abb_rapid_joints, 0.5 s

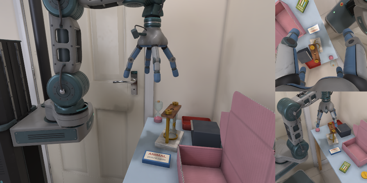R joints 59 -55 -5 95 -30 90 -64, 435 -125 319, 0 0 -100, 0 100 0, 160, tips 0 -93 158, 93 0 158, 0 93 158, -93 0 158. Torso joints 569. Base. Camera 315 -709 406, 11 96 -26, 99 -12 0
MoveAbsJ [59.4,-55.3,-5.1,95.1,-30.4,89.9,-63.7], vmax, fine, tool0;
g_MoveTo 160.4;
Set_thumb [0.0,-93.3,157.5];
Set_index [93.2,0.0,157.6];
Set_middle [0.0,93.1,157.6];
Set_ring [-93.1,0.0,157.6];
Set_torso [568.7];
Set_base [0.0,0.0,0.0];

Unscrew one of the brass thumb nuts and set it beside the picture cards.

MoveAbsJ [59.4,-55.6,-5.1,95.2,-30.3,89.9,-63.5], vmax, fine, tool0;
Set_index [93.1,0.0,157.6];
Set_base [60.6,-5.8,-11.4];
